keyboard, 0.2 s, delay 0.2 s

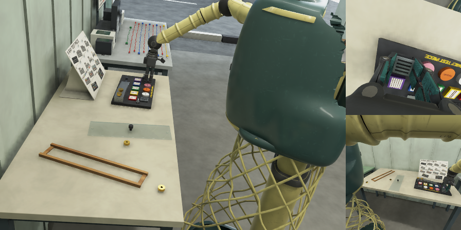R -50 789 1879, -6 100 -6, -1 -6 -100, 43. Base. Camera 835, 6 48 87, 99 -13 0

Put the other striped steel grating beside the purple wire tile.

> f2 i1 l1 x12
